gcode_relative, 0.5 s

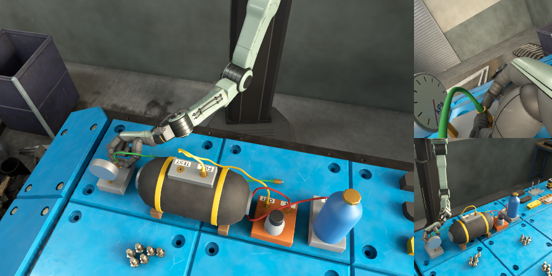R 596 -566 856, 72 -54 -44, -58 -81 5, 2, tips 24 40 129, 24 70 131, 8 54 75, -14 52 68. Base. Camera 1201 -238 1790, -60 -1 -80, 2 100 -3

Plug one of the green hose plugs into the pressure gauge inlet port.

G91 G1 X1.5 Y2.1 Z-7.3 A0.2 B-0.2 C7.9 S0.0
